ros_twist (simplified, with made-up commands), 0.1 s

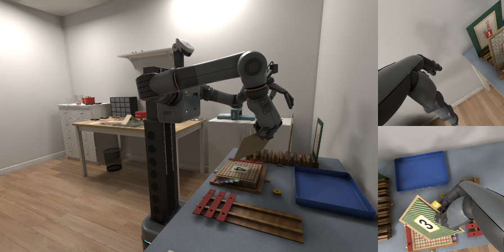R 579 -397 205, -30 63 -72, 67 -39 -63, 0, tips 17 39 123, 24 55 124, 6 54 125, -13 42 57. L 598 154 233, 0 0 -100, -100 0 0, 96, tips 17 13 122, 29 -106 123, 6 -107 125, -18 -107 121. Base. Camera 655 -1051 348, -46 87 -19, 89 46 -3

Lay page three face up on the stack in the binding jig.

right_twist: {linear: {x: -0.081, y: -0.077, z: -0.079}, angular: {x: 0.40, y: 0.40, z: -0.45}}
right_gripper: {position: 0.000}
right_thumb: {thumb_x: 0.000, thumb_y: 0.000, thumb_z: 0.000}
right_index: {index_x: 0.000, index_y: 0.000, index_z: 0.000}
right_middle: {middle_x: 0.000, middle_y: 0.000, middle_z: 0.000}
right_ring: {ring_x: 0.000, ring_y: 0.000, ring_z: 0.000}
left_twist: {linear: {x: 0.000, y: 0.000, z: 0.000}, angular: {x: 0.00, y: 0.00, z: 0.00}}
left_gripper: {position: 0.096}
left_thumb: {thumb_x: 0.000, thumb_y: 0.000, thumb_z: 0.000}
left_index: {index_x: 0.000, index_y: 0.000, index_z: 0.000}
left_middle: {middle_x: 0.000, middle_y: 0.000, middle_z: 0.000}
left_ring: {ring_x: 0.000, ring_y: 0.000, ring_z: 0.000}
cmd_vel: {linear: {x: 0.000, y: 0.000}, angular: {z: 0.00}}
